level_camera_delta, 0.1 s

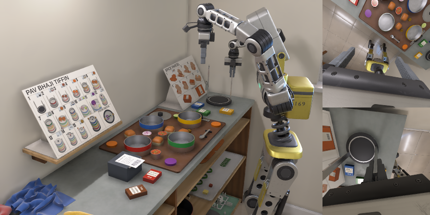R 472 727 2307, 0 100 1, 98 0 -21, 8. L 191 421 1602, 0 100 0, 14 0 99, 110. Base. Camera 928, 0 38 92, 100 0 0

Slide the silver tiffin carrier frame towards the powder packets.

R500497507501488502492 L500500499 B500500500
